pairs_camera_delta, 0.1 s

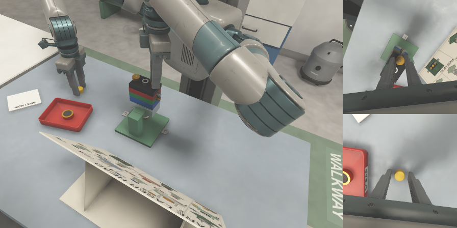R -381 -106 911, -9 68 73, 19 -71 68, 44. L -50 -101 670, -9 68 73, 21 73 -65, 24. Camera 1495, 9 -68 -73

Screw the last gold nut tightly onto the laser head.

R: position x=+0 y=+0 z=+0 | L: position x=+0 y=+1 z=+0 rotation rx=+3.0 ry=-21.8 rz=-23.5 grip=+15
